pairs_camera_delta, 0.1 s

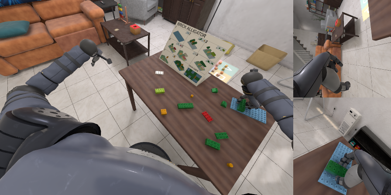R 610 42 618, 5 47 88, 83 47 -30, 31, tips 15 22 124, 24 68 125, 6 68 125, -10 42 56, -22 42 51. L -350 -247 669, -56 35 75, -19 83 -53, 34, tips 15 -13 124, 15 -80 125, 6 -44 74, -10 -40 66, -21 -39 59. Base. Camera 574, 0 -54 -84

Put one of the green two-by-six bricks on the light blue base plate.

R: position x=+0 y=-5 z=-7 grip=+15 thumb thumb_x=+0 thumb_y=-10 thumb_z=+0 index index_x=+0 index_y=+12 index_z=+0 middle middle_x=+0 middle_y=+12 middle_z=+0 ring ring_x=+0 ring_y=+0 ring_z=+3 little little_x=+1 little_y=-2 little_z=+2 | L: position x=+0 y=+0 z=+0 thumb thumb_x=+0 thumb_y=+0 thumb_z=+0 index index_x=+0 index_y=+0 index_z=+0 middle middle_x=+0 middle_y=+0 middle_z=+0 ring ring_x=+0 ring_y=+0 ring_z=+0 little little_x=-1 little_y=+0 little_z=+0 | base forward=+0 left=+0 turn_left=+0.0
